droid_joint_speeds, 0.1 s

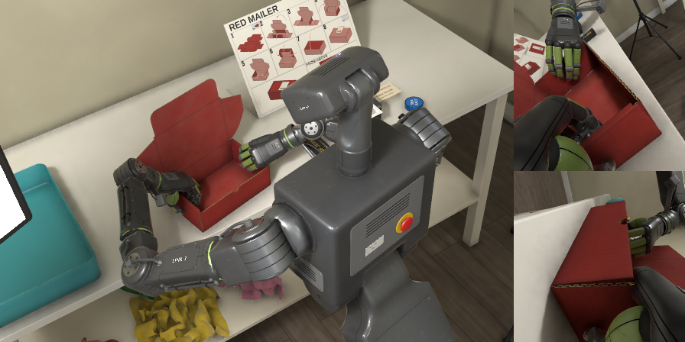R joints 24 37 -36 98 74 -39 -84, 527 -112 31, 68 18 -71, -5 98 19, 4, tips 15 33 124, 21 50 125, 6 53 125, -12 55 121, -27 60 109. L joints 53 29 -51 71 91 -77 -67, 516 112 40, 0 -7 -100, 6 100 -7, 22, tips 16 -30 123, 21 -66 124, 4 -68 124, -13 -66 121, -27 -68 109. Torso joints 416. Base. Camera -654 700 1391, 59 -41 -69, -64 -76 -9

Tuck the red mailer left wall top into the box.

[0.00, 0.00, 0.00, 0.00, 0.00, 0.00, 0.00, 1.00, 0.000, 0.000, 0.000, 0.000, 0.000, 0.000, -0.004, 0.010, 0.011, 0.000, 0.000, 0.000, 0.010, -0.003, 0.002, -0.02, 0.02, 0.05, -0.03, 0.06, 0.00, -0.06, 0.95, 0.001, -0.010, -0.003, 0.000, 0.000, 0.000, 0.000, 0.011, -0.002, 0.000, 0.000, 0.000, 0.000, 0.009, 0.000, 0.000, 0.000, 0.000, 0.00]
